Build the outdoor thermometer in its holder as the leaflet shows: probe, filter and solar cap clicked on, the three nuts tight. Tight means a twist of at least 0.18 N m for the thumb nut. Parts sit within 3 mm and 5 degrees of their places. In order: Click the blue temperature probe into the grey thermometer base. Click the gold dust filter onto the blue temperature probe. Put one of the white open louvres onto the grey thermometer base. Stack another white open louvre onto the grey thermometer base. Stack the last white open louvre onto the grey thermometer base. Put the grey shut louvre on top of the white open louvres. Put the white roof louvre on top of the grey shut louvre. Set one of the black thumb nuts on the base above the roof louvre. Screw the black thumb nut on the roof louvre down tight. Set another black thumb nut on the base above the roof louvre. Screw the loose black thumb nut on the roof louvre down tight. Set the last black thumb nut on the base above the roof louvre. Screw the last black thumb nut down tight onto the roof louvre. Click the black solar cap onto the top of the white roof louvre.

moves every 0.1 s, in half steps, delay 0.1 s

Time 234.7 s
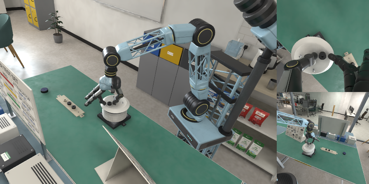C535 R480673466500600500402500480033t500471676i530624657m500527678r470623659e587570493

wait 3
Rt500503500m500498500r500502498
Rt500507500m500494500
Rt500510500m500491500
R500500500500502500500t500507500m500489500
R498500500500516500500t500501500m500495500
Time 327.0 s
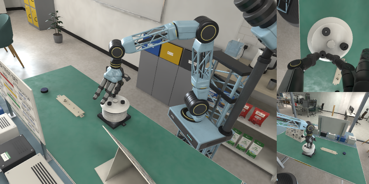C535 R484670485500600500427500431018t500478677i530622659m500519678r470621660e594568500

R500504500500584500500t500499500m500498500
R500504502500584500500
R500504502500584500500t500501499
R500504502500584500500
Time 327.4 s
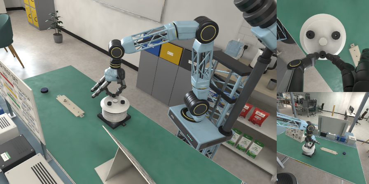C535 R484671485500600500401500487019t500477677i530622659m500519678r470621660e594568499

R500504502498584500500
R502504502498584500500t500502499m500497499
R502504502500584500500
R502504502500584500500t500503499
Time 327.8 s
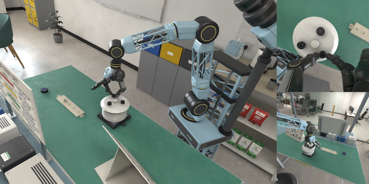C535 R484671485500600500412500548019t500477676i530622659m500519678r470621660e594568498

R502504502500584500500t500502499i500502498r500504497
R502504502500584498500t500506498i500501499m500493498r500502498
R502504502500584498500i500499501r500499501
R502504502500584500500i500498502r500496503
